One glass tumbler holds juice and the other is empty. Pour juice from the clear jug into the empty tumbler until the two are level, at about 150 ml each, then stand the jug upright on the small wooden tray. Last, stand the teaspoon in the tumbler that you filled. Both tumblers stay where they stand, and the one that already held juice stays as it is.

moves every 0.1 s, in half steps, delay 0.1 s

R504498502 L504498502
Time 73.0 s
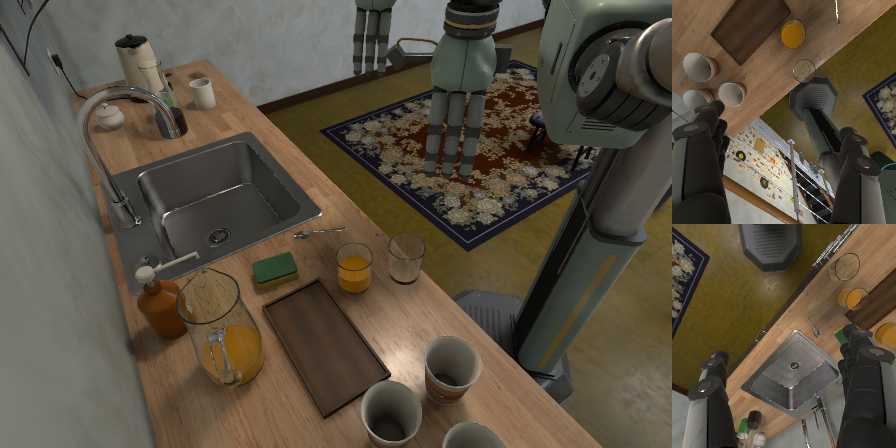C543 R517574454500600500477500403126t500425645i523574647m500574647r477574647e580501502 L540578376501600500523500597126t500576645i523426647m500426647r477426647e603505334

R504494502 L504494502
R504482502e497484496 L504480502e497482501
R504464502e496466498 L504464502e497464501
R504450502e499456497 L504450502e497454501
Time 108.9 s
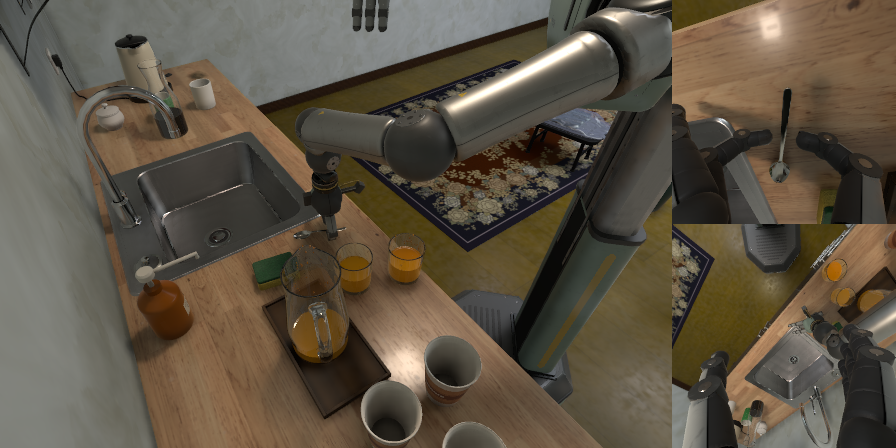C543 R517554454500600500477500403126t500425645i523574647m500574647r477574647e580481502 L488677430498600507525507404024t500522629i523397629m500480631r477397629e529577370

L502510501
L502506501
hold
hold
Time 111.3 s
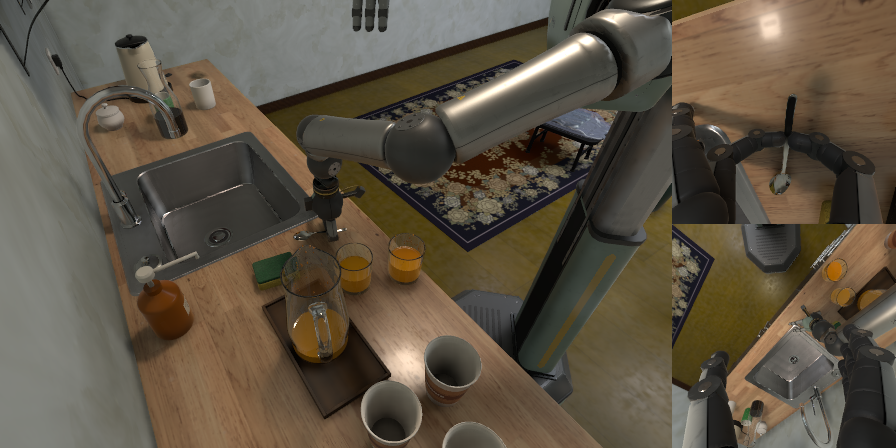C543 R517554454500600500477500403126t500425645i523574647m500574647r477574647e580481502 L488679430498600507526507404001t500513627i523403634m500495629r477403634e529578371

Li500507505
Li500507504r500507505
hold
L503500499t500495498i500505503m500508495r500507504
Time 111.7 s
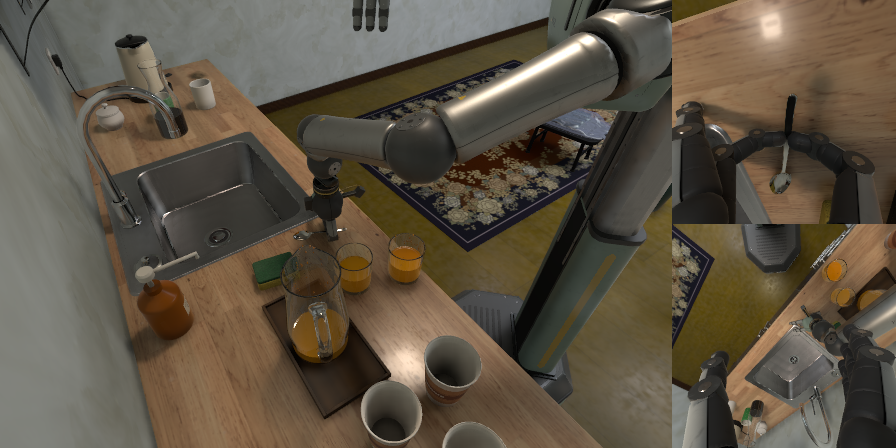C543 R517554454500600500477500403126t500425645i523574647m500574647r477574647e580481502 L488679430498600507526508404001t500513627i523409638m500495630r477407637e529578371

L504498497t500498500i500506503m500504498r500505504
L504494497i500503502r500503502
L504488497i500499500r500502501
L503482499i500497498m500504498r500496497
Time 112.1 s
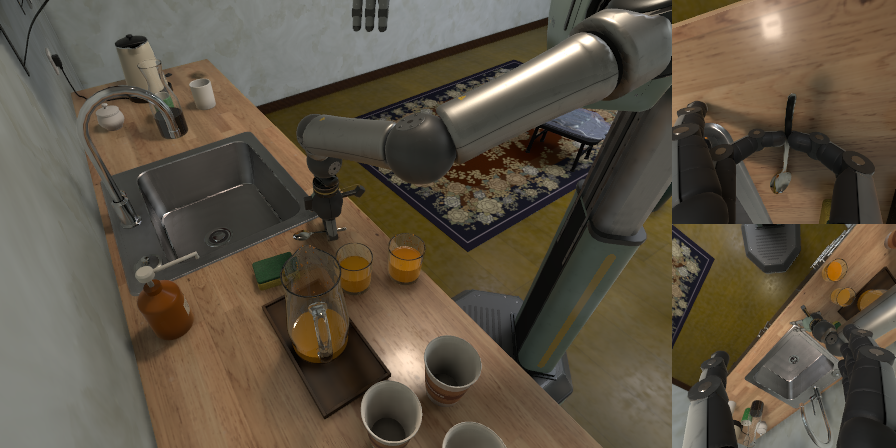C543 R517554454500600500477500403126t500425645i523574647m500574647r477574647e580481502 L488679430498600507526508404001t500514628i523412640m500495630r477408638e529578370

L502476501t500496498i500496497m500504499
L499468502t500496498
L496460500i500499499m500504499
L494452499t500495497i500501501m500506497r500499499
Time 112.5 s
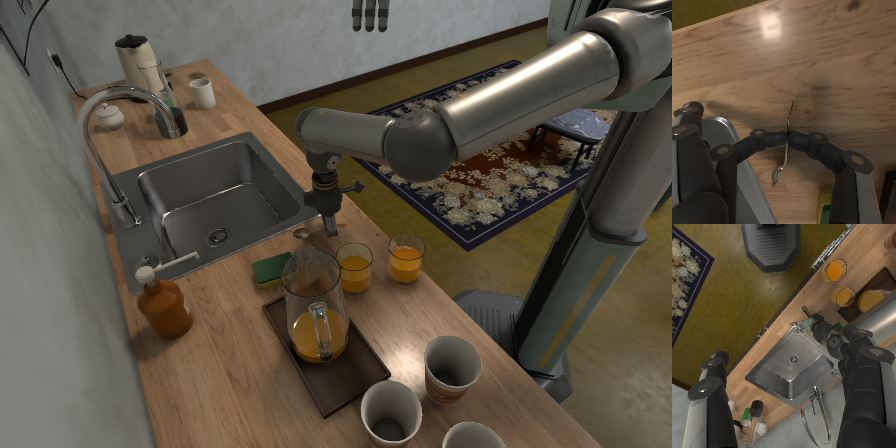C543 R517554454500600500477500403126t500425645i523574647m500574647r477574647e580481502 L488674430498600507526507404000t500513628i523408637m500496630r477405636e529576369

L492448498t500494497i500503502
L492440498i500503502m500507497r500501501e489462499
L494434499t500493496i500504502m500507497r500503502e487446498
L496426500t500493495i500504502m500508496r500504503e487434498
